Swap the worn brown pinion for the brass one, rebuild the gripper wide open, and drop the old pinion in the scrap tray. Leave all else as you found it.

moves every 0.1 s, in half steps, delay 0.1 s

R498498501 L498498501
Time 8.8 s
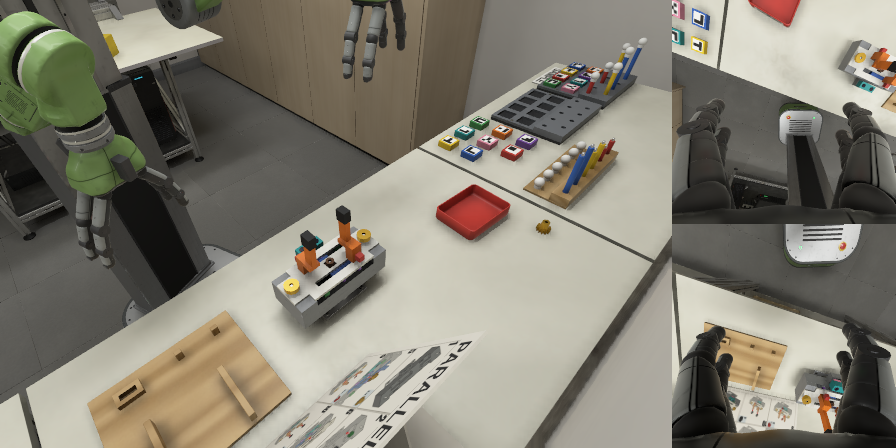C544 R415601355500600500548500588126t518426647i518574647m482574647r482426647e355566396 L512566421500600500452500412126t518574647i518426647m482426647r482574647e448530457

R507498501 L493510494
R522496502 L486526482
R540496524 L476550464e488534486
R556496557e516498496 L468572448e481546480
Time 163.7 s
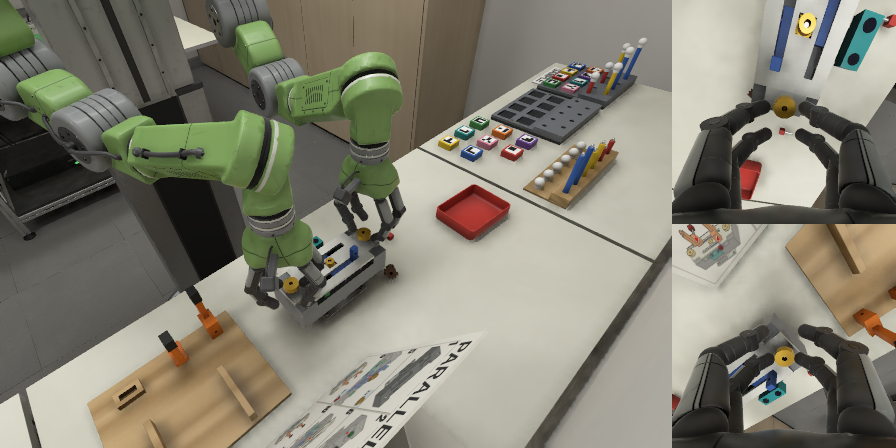C544 R473620335501600500400501497031t519477647i518524646m482519645r482481645e406569373 L505620370500600499418500558030t518523646i518477647m482477647r482522646e464582431

R496486532500466500500m500501501r500497501e495494513 L481486475500470500500r500501500
R497494525500438500500m500504501r500497501 L483492481500470500500
R498498512498414501500m500504501 L492496492500476500500
R499498503500402500500r500498500 L498498501500480500500
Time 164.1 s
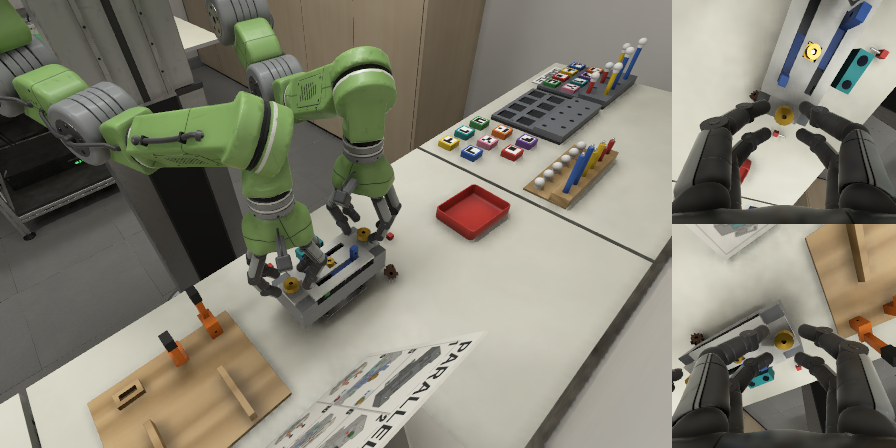C544 R473618339500600500409500458031t519477647i518524646m482522646r482478647e405567376 L503618366500600500409500541030t518523646i518477647m482477647r482523646e464580428

R498500501500398500500 L498498501500480500500
R498500501500398500500m500501500 L498498501500480500500
R498498501500402500500 L498498501500480500500
R498498501500424500500 L499498503500474500500
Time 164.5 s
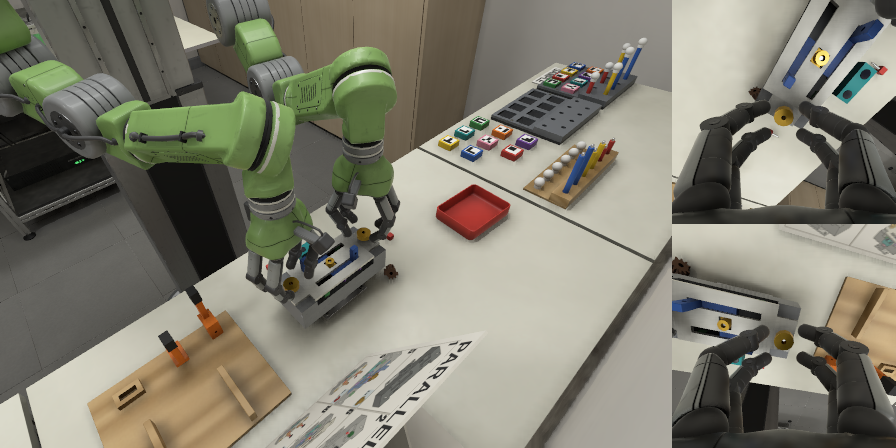C544 R473618339500600500459500409031t519477647i518524646m482523646r482477646e405564376 L503618366500600500404500528030t518523646i518477647m482477647r482523646e464581428

R498498501500448500500 L499500503500468500500
R498498501500474500500 L498500501500476500500
R498498501
hold
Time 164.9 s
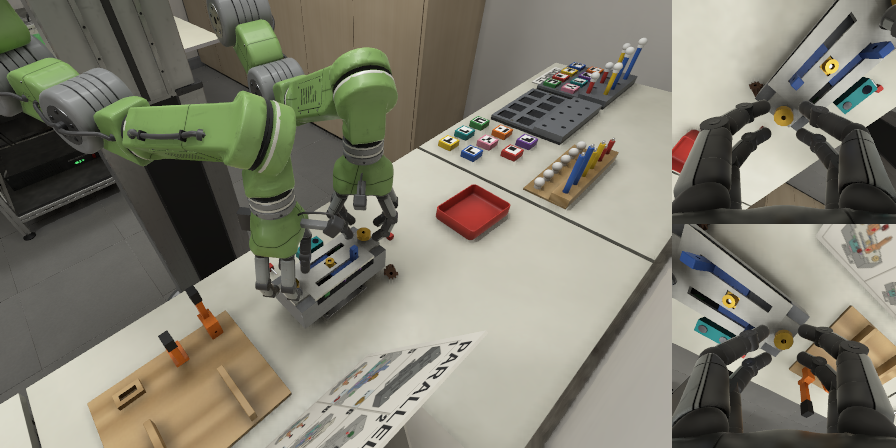C544 R473618339500600500482500402031t519477647i518524646m482523646r482476646e405563376 L503619366500600500401500513030t518523646i518477647m482477647r482523646e464581428

hold
R496506502t500505500i500495500m500495500r500505500 L499504503t500496500i500505500m500505500r500495500
R496514502 L499512503
R498518501t500505500i500495500r500505500 L498516501t500496500i500505500m500505500r500495500
R501516502t500505500i500495500m500495500r500505500 L498516501t500496500i500505500m500505500r500495500
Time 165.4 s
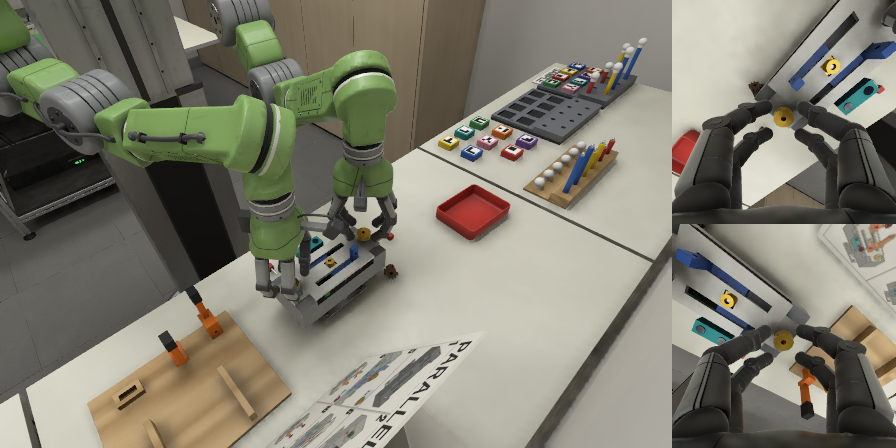C544 R472620339500600500481500402023t519481647i518520647m482519646r482480646e405564376 L503620366500600500401500513023t518520646i518481647m482481647r482519646e464583428

R499510503t500502499i500497499m500497499r500503499 Lt500496500
Rt500505498i500492497m500492497r500508497 Lt500497499i500505498m500505498r500495498
Rt500501500i500499500m500499500r500501500 Lt500499500i500501500m500501500r500499500
Rt500503499i500496499m500496499r500504499 Lt500498499i500503499m500504499r500497499
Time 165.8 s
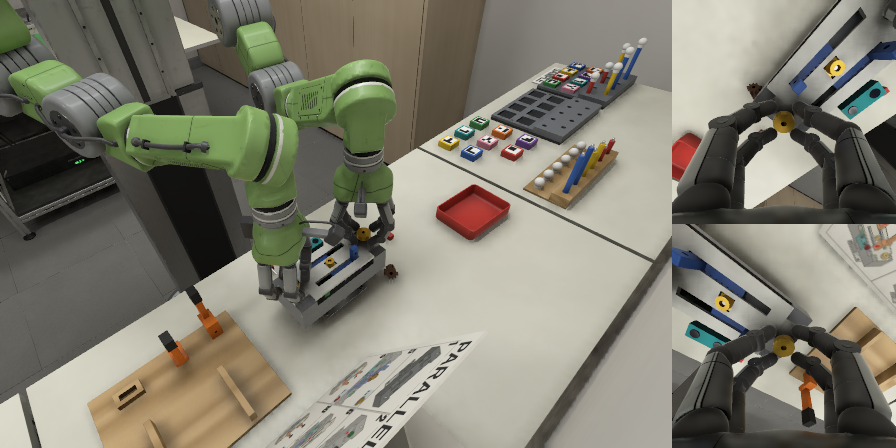C544 R473622339500600500481500402014t519485646i518515645m482515645r482485645e405565376 L503622366500600500401500513014t518516646i518485646m482485646r482515646e464583428

Rt500499501i500502502m500502502r500498502 Lt500500501i500500501m500500501r500500501
Rt500503501i500498501m500498501r500502501 Lt500497501i500503501m500504501r500497501
Ri500498501m500498501r500502501 Lt500497501i500503501m500504501r500497501
Rt500504500i500496500m500496500r500504500 Lt500495500i500505500m500505500r500495500
Rt500505500i500495500m500496500r500505500 Lt500494500i500506500m500506500r500495500
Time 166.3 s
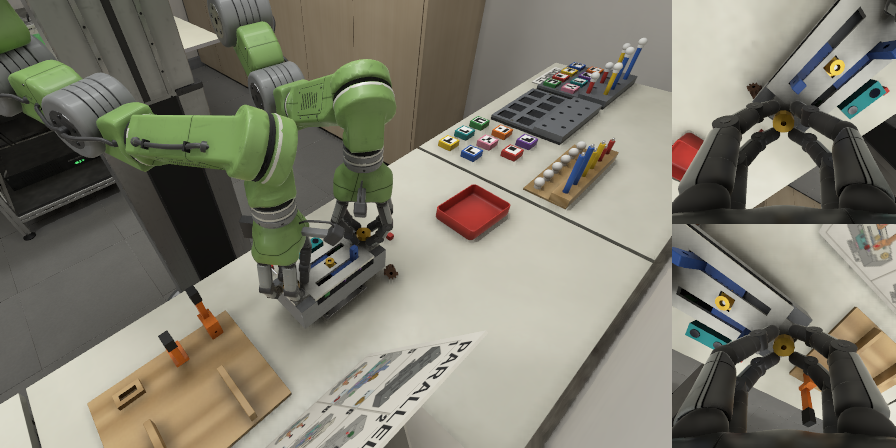C544 R473622339500600500481500402007t519489647i518512646m482512646r482488646e405565376 L503622366500600500401500513008t518512647i518489647m482489647r482512647e464583428

Rt500505500i500495500m500496500r500505500 Lt500495500i500505500m500502500r500495500
Rt500504500i500495500m500496500r500505500 Lt500495500i500505500r500495500
Rt500503500i500495500m500495500r500505500 L498500501t500492497i500511495m500513494r500489495
Rt500506497i500491496m500492496r500509496 Lt500483491i500524486m500527486r500476487
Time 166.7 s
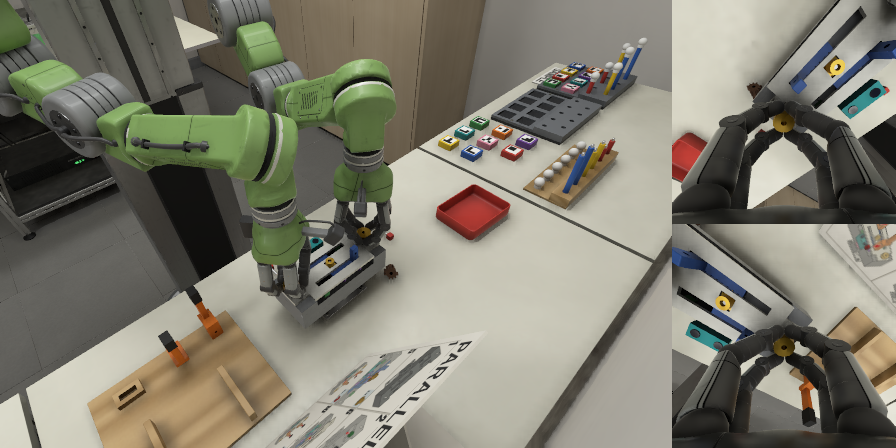C544 R473622340500600500481500402000t519493647i518508647m482508647r482492647e405565376 L503622366500600500401500513000t519507647i518493647m482492647r482507647e464583428

Rt500518490i500475485m500476486r500525485 Lt500476485i500534477m500536477r500467478
Rt500529481i500460470m500461471r500540470 Lr500469479
Rt500531478i500458466m500459467r500542466 Lt500477485i500534476m500535475r500466476
R498496501499506498500m500460468r500541467 L498496501500508500500t499478486i500532477m500533477r500469478
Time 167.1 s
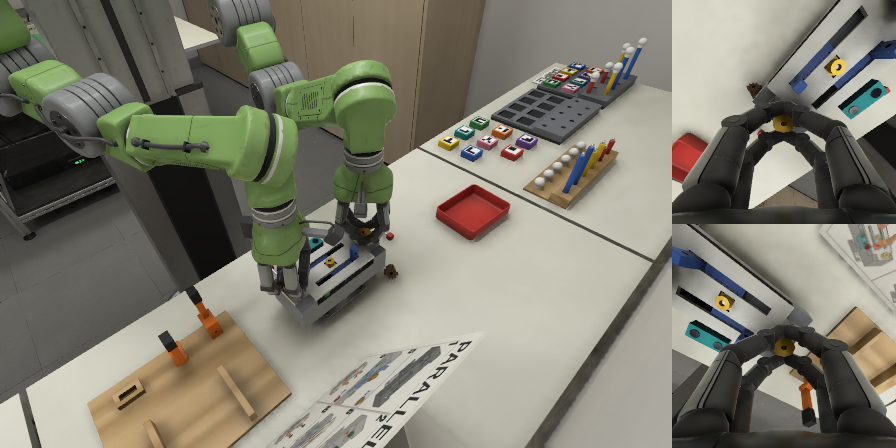C544 R473622339500600500481500402000t519496646i518506646m482505645r482496645e405565376 L503622367500600500401500513000t519503645i518496646m482497646r482503645e464583428

R498498501499542498500 L498498501500546500500t499476484i500536473m500536473r500465474
R498498501500584500500t499529480r500540468 L498498501499588498500t499473481i500540469m500539468r500462470
R500498500500606500500i500458467 L498498501499610498500t500473480i500540467m500541466r500460468
R501496502500612500500 L498498501500616500500
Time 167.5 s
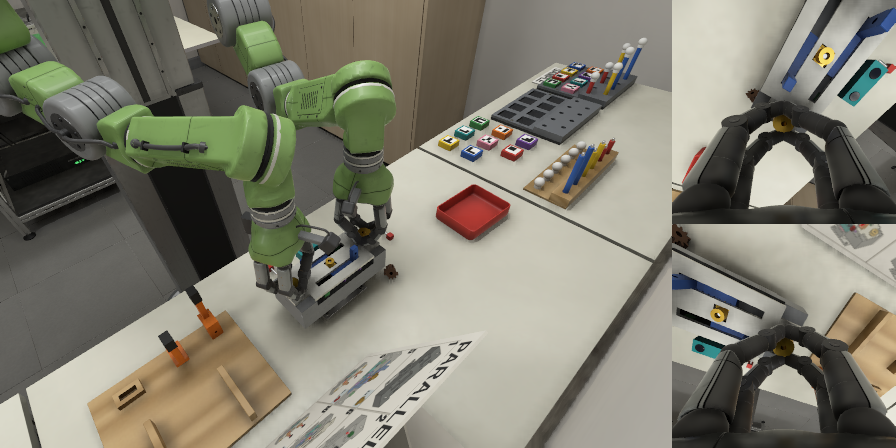C544 R472622339500600500446500416000t519497645i518506646m482505645r482496645e405567376 L503622367501600500414500551000t519503645i518496646m482497646r482504645e463582429

R500496500500612500500 L498498501500616500500i500541467r500460468
R500498500500612500500 L498498501500616500500
R498498501500612500500 L497498499500616500500
R498498501500612500500 L497498499500616500500i500542466
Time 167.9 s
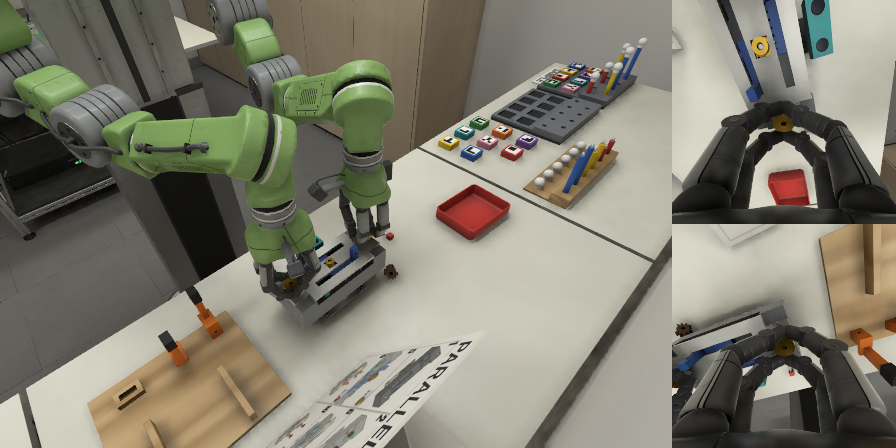C544 R473622340500600500402500480000t519497645i518506646m482505645r482496645e405570376 L503622367500600500479500598000t519503645i518495646m482497646r482504645e463580430

R500498500500610500500 L498498501500616500500
R498498501500610500500 L498498501500616500500t499474482
R498498501500612500500 L498498501500616500500
R498498501500612500500m500462470 L498498501500616500500
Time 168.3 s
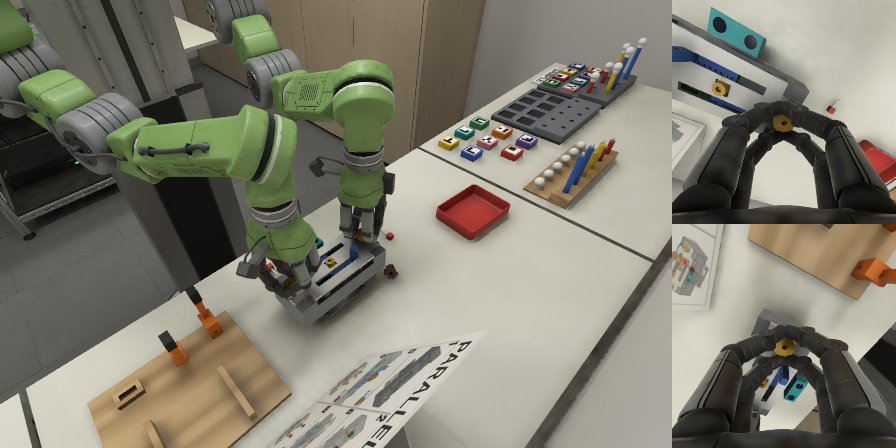C544 R473622339500600500416500555000t519498645i518504645m482504644r482497645e405574375 L503622366500600500557500582000t519501644i518495647m482497646r482505646e463577430

R498498501500612500500 L498498501499616498500
R498498501500612500500 L498498501499616498500r500459467
R498498501500610500500 L496498502500616500500i500543464
R498498501500610500500 L498498501500616500500
